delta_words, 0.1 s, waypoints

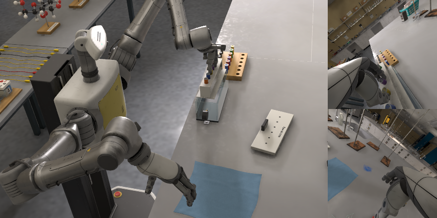R -67 881 761, 0 100 0, 96 0 -29, 104, tips 9 -10 133, 25 112 135, 7 113 135, -11 113 131. L 116 982 1534, 0 100 0, -28 0 -96, 39, tips 14 -22 134, 26 -76 136, 7 -79 135, -11 -46 60. Base. Camera 1184, -6 61 79, 100 9 0

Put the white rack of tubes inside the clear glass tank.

R right 0 tipaway 0 L right 3 down 4 near 2 ccw 2 tipleft 1 close 14t502484497i499508499m500508498r500501501 B500499500
